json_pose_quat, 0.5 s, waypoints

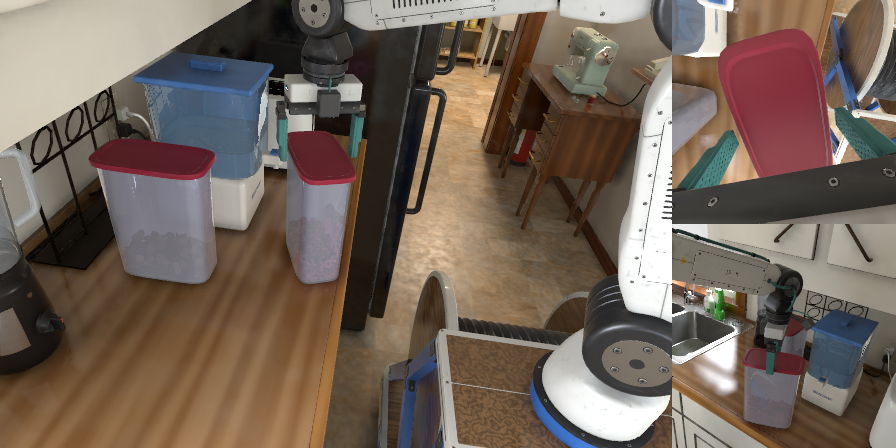R 39 -523 230, 0 0 -100, -39 92 0, 110. Camera 717 -443 567, -82 -5 -58, -12 99 9
{"arm": {"position": [0.039, -0.523, 0.230], "rotation": [0.001, 0.198, -0.980, 0.000], "gripper": 0.110}}

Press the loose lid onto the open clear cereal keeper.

{"arm": {"position": [0.038, -0.513, 0.280], "rotation": [0.000, 0.198, -0.980, 0.002]}}
